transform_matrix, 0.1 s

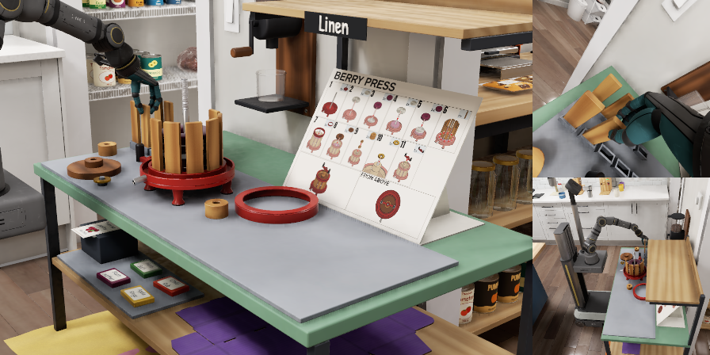R 568 195 127, -4 0 -100, 100 -1 -4, 11, tips 12 28 105, 18 53 105, 3 51 105. Base. Camera -362 -1557 558, 57 76 -30, 80 -60 0
matrix: 0.009 0.999 -0.037 0.568 1.000 -0.009 0.000 0.195 -0.001 -0.037 -0.999 0.127; gripper: 0.011; thumb: 0.012 0.028 0.105; index: 0.018 0.053 0.105; middle: 0.003 0.051 0.105
base: 0.000 0.000 0.000

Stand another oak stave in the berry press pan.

matrix: 0.009 0.999 -0.036 0.568 1.000 -0.009 0.000 0.195 -0.001 -0.036 -0.999 0.128; gripper: 0.003; thumb: 0.012 0.033 0.105; index: 0.018 0.049 0.105; middle: 0.003 0.046 0.105
